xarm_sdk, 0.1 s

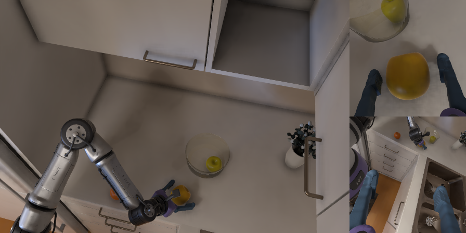R 380 -77 359, -4 81 -59, 98 13 12, 100. L 460 529 31, 46 64 -62, 81 -59 0, 100. Camera 532 137 1136, -13 54 -83, 97 24 0
right.set_servo_cartesian([379.9, -76.6, 359.1, 168.1, -52.9, 107.4])
right.set_gripper_position(850)
left.set_servo_cartesian([460.1, 528.9, 30.5, -179.8, -52.0, 53.8])
left.set_gripper_position(849)

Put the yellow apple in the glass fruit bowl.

right.set_servo_cartesian([380.0, -76.6, 359.1, 168.1, -52.9, 107.3])
left.set_servo_cartesian([460.1, 528.7, 30.8, -179.8, -52.0, 53.7])
left.set_gripper_position(509)
